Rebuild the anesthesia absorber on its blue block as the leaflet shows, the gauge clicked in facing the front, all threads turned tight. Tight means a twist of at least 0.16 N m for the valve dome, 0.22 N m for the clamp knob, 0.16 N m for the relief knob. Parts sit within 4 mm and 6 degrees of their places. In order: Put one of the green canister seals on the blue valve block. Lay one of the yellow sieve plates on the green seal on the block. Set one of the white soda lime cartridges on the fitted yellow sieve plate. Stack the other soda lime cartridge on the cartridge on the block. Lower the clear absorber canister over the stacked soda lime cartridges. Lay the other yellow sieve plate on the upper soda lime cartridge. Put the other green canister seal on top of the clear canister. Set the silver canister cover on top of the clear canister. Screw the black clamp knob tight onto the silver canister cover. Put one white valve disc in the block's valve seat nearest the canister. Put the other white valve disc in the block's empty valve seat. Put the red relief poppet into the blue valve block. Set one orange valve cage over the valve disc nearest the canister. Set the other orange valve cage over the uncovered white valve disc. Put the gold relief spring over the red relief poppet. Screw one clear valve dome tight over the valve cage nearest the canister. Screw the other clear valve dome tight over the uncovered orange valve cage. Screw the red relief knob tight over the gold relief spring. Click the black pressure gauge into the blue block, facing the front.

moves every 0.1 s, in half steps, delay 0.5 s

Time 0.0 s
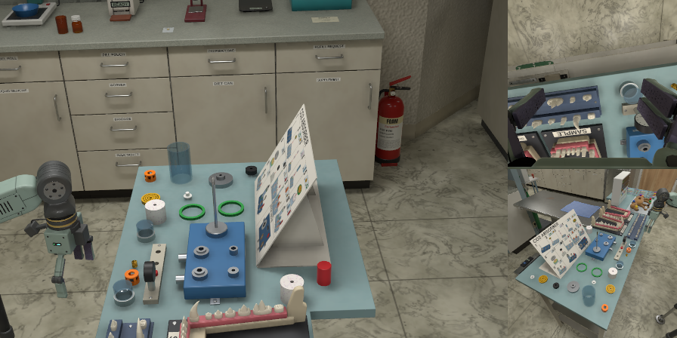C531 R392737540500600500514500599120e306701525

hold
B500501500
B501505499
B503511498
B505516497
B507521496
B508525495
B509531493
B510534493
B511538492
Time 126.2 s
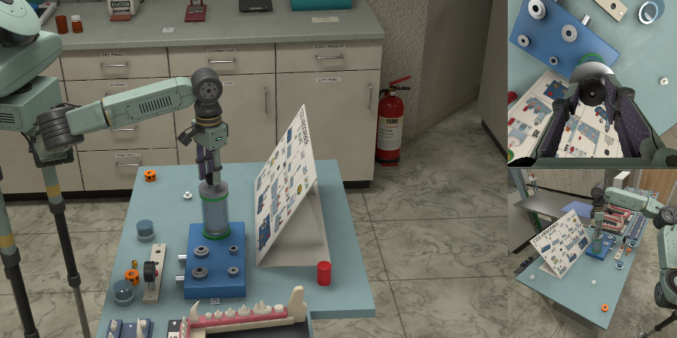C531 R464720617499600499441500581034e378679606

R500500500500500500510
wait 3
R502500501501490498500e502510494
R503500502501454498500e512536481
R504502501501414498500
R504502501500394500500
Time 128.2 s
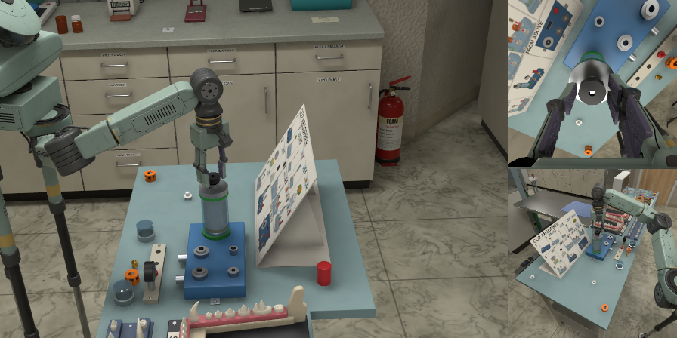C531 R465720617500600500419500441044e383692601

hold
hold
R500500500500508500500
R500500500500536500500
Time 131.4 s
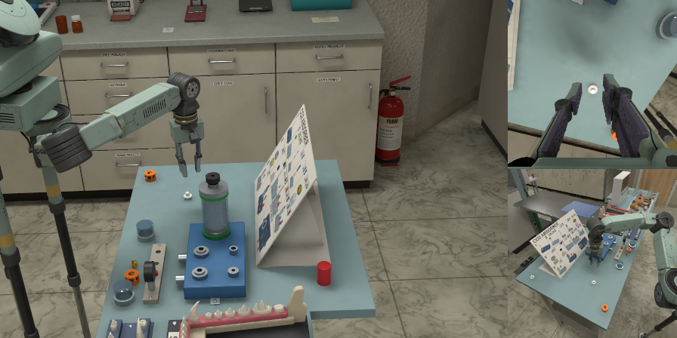C531 R445742665500600499407500464027e381690601

R500518500
R500506500
hold
hold
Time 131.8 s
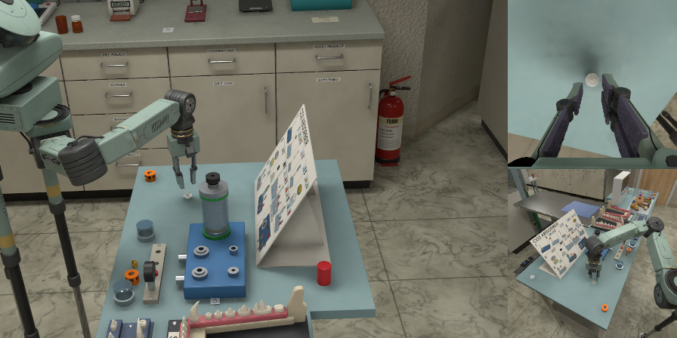C531 R440758676500600500407499464027e389699601

R502510501
R502522501501498498500
R502528501
R500524500500500500500
R500512500
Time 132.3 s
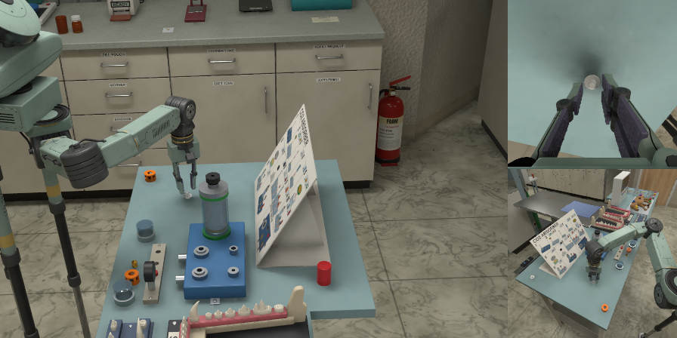C531 R440762676500600500407500464027e390701601

hold
hold
R500500500500500500482
hold
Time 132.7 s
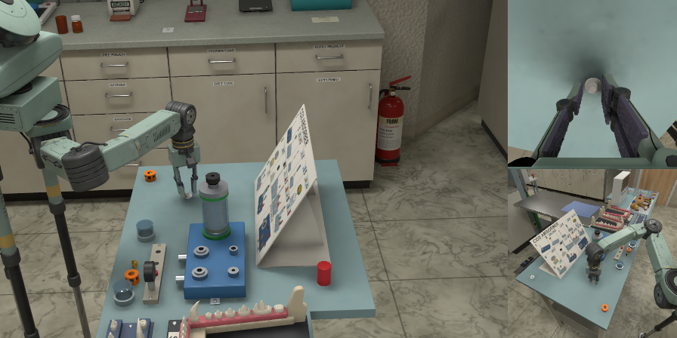C531 R440766676500600500407500464027e390703600

hold
hold
hold
hold
hold
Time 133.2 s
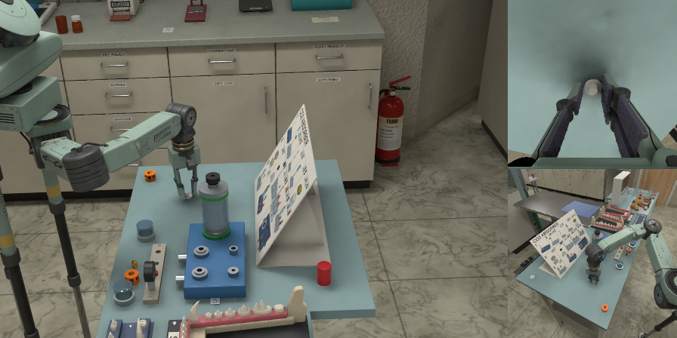C531 R440767676500600500407500464025e390703600

hold
R499484492
R498466476
R496452442
R495448411e428498466
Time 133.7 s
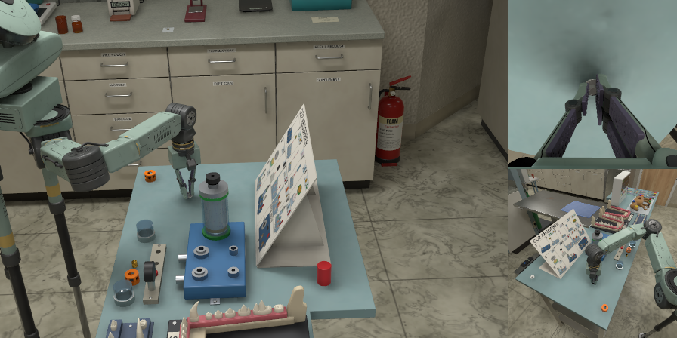C531 R440767676500600500407500464010e390703601

R493448390e415502463
R492450381e414504468
R493452377e419504474
R495454378
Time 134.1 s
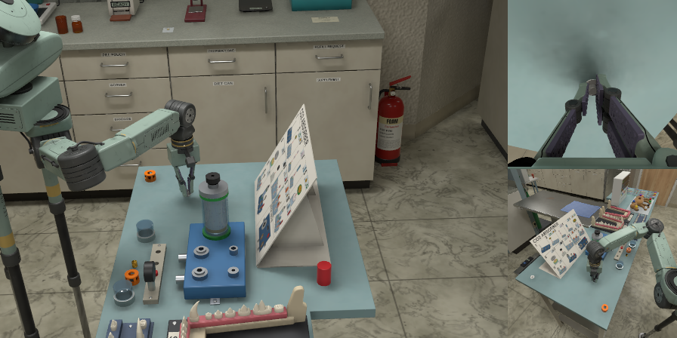C531 R440763673500600500407500464010e388702600

R499456376
R504460375
R514470375e463476502
R528482373e481476506
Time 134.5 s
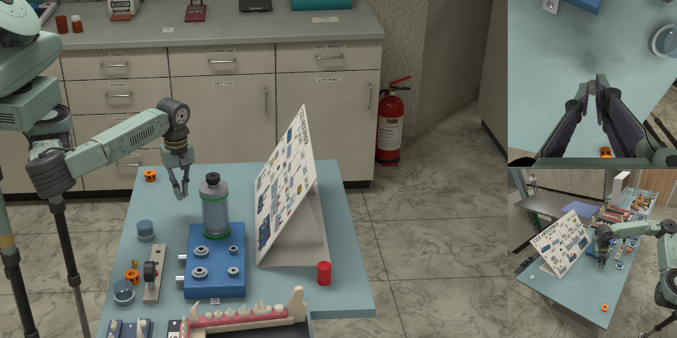C531 R439752650500600501407501464010e371702593

R547502385
R564522398
R569534419
R561536439498500499500
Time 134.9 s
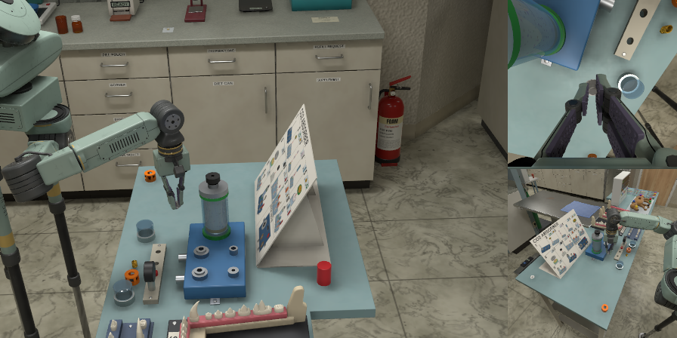C531 R439743624500600501407501464010e358702589

R543532460
R527526478
R513516492
hold
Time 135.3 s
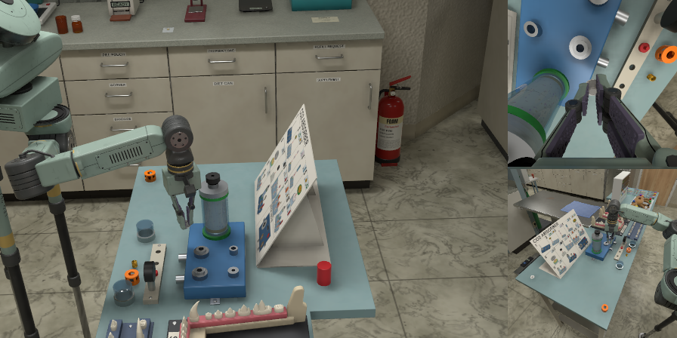C531 R449744601500600501407500464010e360701590

R502502501
hold
hold
hold
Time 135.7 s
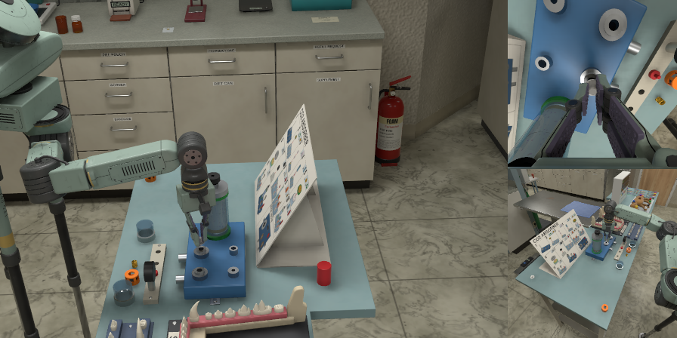C531 R456750593500600501407500464010e367705591

R500502500
R500506500
R500510500
R500510500
R500510500
R500510500
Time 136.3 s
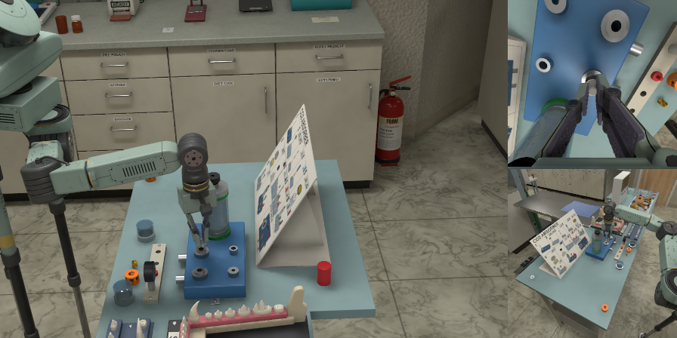C531 R457750593500600501407500464010e368705591

R500512500
R500512500
R500508500
R500504500
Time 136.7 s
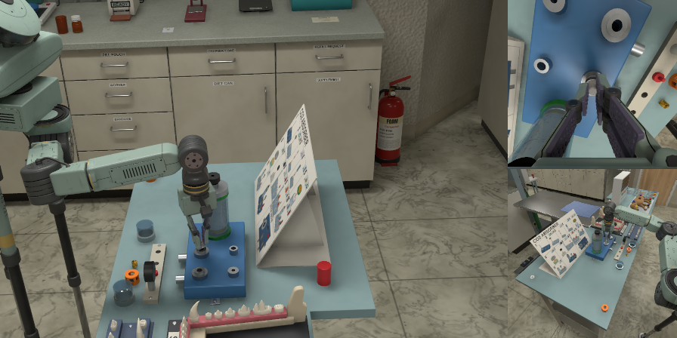C531 R457752593500600501407500464010e368706590

hold
hold
R500500500500500500511
hold
